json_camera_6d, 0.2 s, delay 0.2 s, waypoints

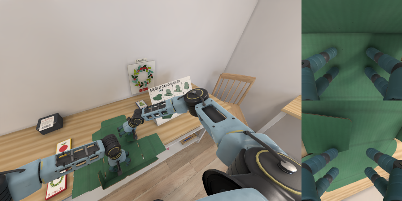R -180 218 690, -52 59 61, -75 2 -66, 43, tips 19 -29 130, 19 30 131, -19 30 131, -19 -31 131. L -171 361 574, 0 77 64, -91 27 -33, 45, tips 19 30 131, 19 -31 131, -19 -30 131, -19 31 131. Base. Camera 1463, 0 -77 -64
{"right": {"position": [-0.180, 0.218, 0.690], "rotation": [0.407, 0.806, -0.430, -0.749, 0.025, -0.662], "gripper": 0.043, "thumb": [0.019, -0.029, 0.130], "index": [0.019, 0.030, 0.131], "middle": [-0.019, 0.030, 0.131], "ring": [-0.019, -0.031, 0.131]}, "left": {"position": [-0.171, 0.361, 0.574], "rotation": [0.424, 0.577, -0.699, -0.906, 0.270, -0.326], "gripper": 0.045, "thumb": [0.019, 0.030, 0.131], "index": [0.019, -0.031, 0.131], "middle": [-0.019, -0.030, 0.131], "ring": [-0.019, 0.031, 0.131]}, "base": [0.000, 0.000, 0.000]}

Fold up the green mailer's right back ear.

{"right": {"position": [-0.188, 0.230, 0.695], "rotation": [0.405, 0.805, -0.433, -0.751, 0.022, -0.660], "gripper": 0.045, "thumb": [0.019, -0.030, 0.131], "index": [0.019, 0.031, 0.131], "middle": [-0.019, 0.030, 0.131], "ring": [-0.019, -0.031, 0.131]}, "left": {"position": [-0.173, 0.367, 0.580], "rotation": [0.425, 0.570, -0.703, -0.905, 0.270, -0.328], "gripper": 0.046, "thumb": [0.019, 0.030, 0.131], "index": [0.019, -0.031, 0.132], "middle": [-0.019, -0.031, 0.131], "ring": [-0.019, 0.030, 0.131]}, "base": [0.000, 0.000, 0.000]}
